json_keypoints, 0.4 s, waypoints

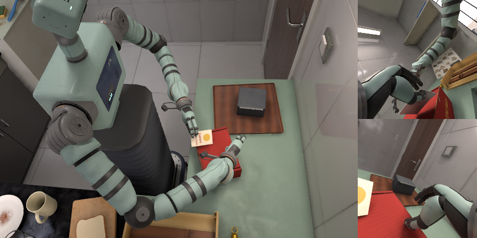R 507 -64 904, -3 51 -86, 64 67 37, 45, tips 12 11 104, 18 69 105, 4 69 105. L 344 -45 937, 27 -72 -64, -43 50 -75, 13, tips 12 -27 104, 18 -53 106, 4 -53 105. Base. Camera 472 -558 1873, -17 52 -84, 98 13 -12
{"right": {"points": [510.5, -125.0, 1007.0, 485.7, -86.2, 891.4, 527.4, -42.2, 915.8], "thumb": [11.8, 10.7, 104.4], "index": [17.8, 68.5, 105.2], "middle": [3.6, 68.7, 104.9]}, "left": {"points": [311.8, 41.2, 1013.5, 337.3, -37.0, 924.7, 351.5, -53.5, 949.4], "thumb": [12.2, -27.2, 104.4], "index": [18.3, -52.8, 105.8], "middle": [3.7, -52.6, 105.3]}, "base": [0.0, 0.0, 0.000]}

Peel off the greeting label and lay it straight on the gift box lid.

{"right": {"points": [513.5, -131.1, 1022.2, 487.8, -93.2, 906.0, 531.7, -46.8, 931.9], "thumb": [10.9, 6.6, 104.4], "index": [17.9, 68.9, 105.5], "middle": [3.1, 69.6, 105.4]}, "left": {"points": [317.8, 36.9, 1021.1, 345.1, -43.6, 935.6, 355.5, -55.6, 953.5], "thumb": [12.1, -32.2, 104.4], "index": [17.3, -45.8, 105.8], "middle": [3.7, -47.6, 105.3]}, "base": [0.0, 0.1, 0.000]}
